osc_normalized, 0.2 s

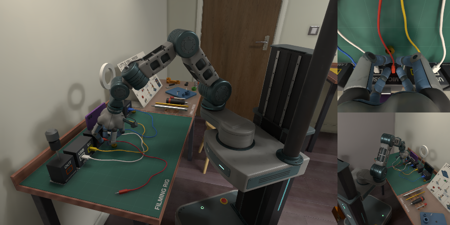R 567 -205 848, 29 -20 -94, 94 22 25, 28, tips 0 -24 157, 21 0 156, 0 23 156, -24 0 156. Base. Camera 551 588 1361, -29 -84 -46, -95 32 0

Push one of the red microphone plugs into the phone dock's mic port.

[-0.064, 0.043, 0.087, 0.077, 0.108, -0.001, 0.52, 0.000, 0.012, 0.004, -0.008, 0.000, 0.001, 0.000, 0.001, 0.001, 0.000, 0.000, 0.000, 0.000, 0.000, 0.000]
